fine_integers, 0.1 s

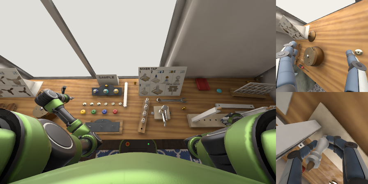R 345 -734 70, 23 -21 -95, -73 61 -31, 20, tips 0 -18 145, 12 19 146, -12 19 146. L 482 589 225, 46 63 -63, 7 -73 -68, 126, tips 0 75 145, 12 -74 147, -12 -74 147. Base. Head 0 60. Camera 150 -1 910, 47 0 -88, 0 -100 0
34527,-73441,7042,-12700,27069,-4399,2007,0,-1832,14533,1151,1907,14621,-1151,1862,14593,48157,58935,22547,-23234,1400,-5949,12610,0,7517,14544,1152,-7408,14653,-1151,-7408,14653,0,0,0,20,10476

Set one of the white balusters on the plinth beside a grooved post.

34487,-73408,6332,-12706,27068,-4398,529,0,-1100,14294,1151,1223,14429,-1152,1280,14407,48152,58927,22550,-23233,1397,-5953,12610,0,7519,14542,1151,-7410,14652,-1152,-7410,14652,-1,-4,-1,22,10476
